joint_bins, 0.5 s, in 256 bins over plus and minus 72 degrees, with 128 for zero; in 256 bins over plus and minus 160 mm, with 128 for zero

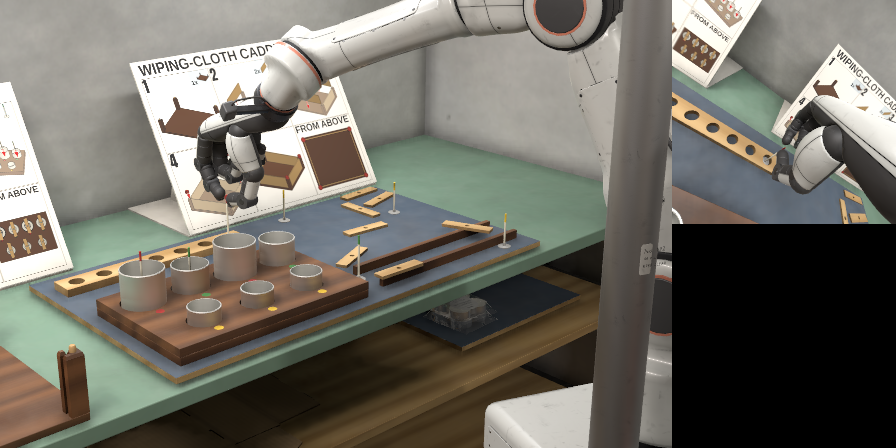R joints -36 18 93 -30 32 21, 645 397 878, 11 4 -99, 92 36 11, 2, tips 24 49 155, 26 84 157, 9 62 105, -14 57 94, -30 55 85. Torso joints 322. Base. Camera -908 773 1413, 89 -32 -34, -34 -94 -1

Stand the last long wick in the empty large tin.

128 129 129 127 127 130 0 128 132 128 128 124 128 128 128 128 128 128 128 128 128 128 128 128 128 128
